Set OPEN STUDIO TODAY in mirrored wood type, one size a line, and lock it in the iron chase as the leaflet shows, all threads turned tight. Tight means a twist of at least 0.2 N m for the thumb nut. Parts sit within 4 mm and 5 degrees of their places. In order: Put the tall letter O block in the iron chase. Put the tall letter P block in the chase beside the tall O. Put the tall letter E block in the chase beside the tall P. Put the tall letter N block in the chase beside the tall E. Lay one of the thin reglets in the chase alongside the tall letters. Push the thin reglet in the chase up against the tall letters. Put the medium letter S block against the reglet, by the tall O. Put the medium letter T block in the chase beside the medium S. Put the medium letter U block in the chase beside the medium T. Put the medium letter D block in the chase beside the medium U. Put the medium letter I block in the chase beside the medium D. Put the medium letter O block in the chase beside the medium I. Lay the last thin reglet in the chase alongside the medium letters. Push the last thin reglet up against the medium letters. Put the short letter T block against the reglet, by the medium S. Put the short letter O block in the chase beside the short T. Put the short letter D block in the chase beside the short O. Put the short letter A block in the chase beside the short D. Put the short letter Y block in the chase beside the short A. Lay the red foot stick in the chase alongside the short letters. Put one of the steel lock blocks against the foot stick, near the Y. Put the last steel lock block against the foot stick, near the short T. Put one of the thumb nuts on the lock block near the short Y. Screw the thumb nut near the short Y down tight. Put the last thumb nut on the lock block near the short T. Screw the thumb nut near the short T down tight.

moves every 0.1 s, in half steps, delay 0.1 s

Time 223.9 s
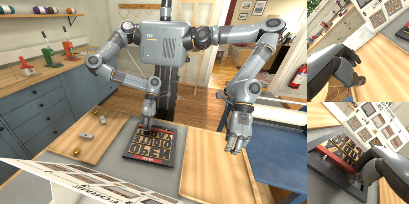C533 R496623380489598484481482403009t517534623i525559625m506559624r487542557e420563439 L574607341499600501531500595039t516482624i526426625m506426625r487460566e633516426

R502506504489498502500
R500506503488500503500
R502506504489500502500
hold
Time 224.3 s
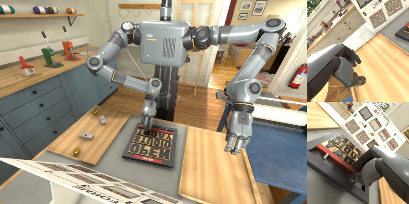C533 R497624381488596475482473405009t517534623i525559625m506559624r487542557e421565440 L574607341499600501531500595039t516482624i526426625m506426625r487460566e633516426

hold
hold
Rt500508498i500495499m500496498
Rt500501500i500499500m500499500
Rt500499500i500501500m500501500
